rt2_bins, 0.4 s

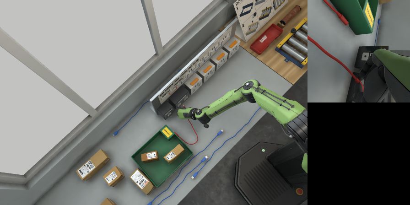R 299 -645 53, -36 -57 -74, 91 -38 -15, 1, tips 18 34 107, 19 57 108, 7 45 62, -10 43 56. Base. Camera 549 -199 1621, -7 -36 -93, -81 56 -15

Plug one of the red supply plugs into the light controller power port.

0 129 128 127 129 124 137 254 128 128 128 128 128 128 128 128 129 128 127 129 128 128 128
